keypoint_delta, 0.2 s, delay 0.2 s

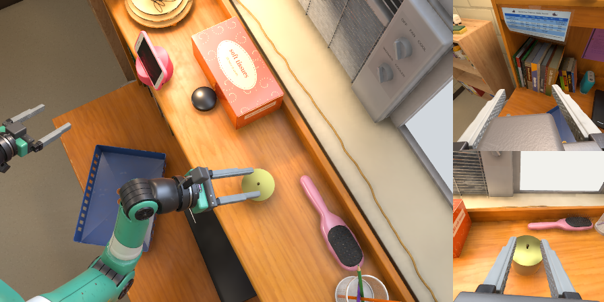R 51 905 217, 87 44 23, 26 0 -97, 41. L -451 1065 429, 48 54 69, 82 0 -57, 80. Base. Camera 1550, 0 95 30, 100 0 0

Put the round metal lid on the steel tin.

R463480491496486539517485463 L500500500 B500500500
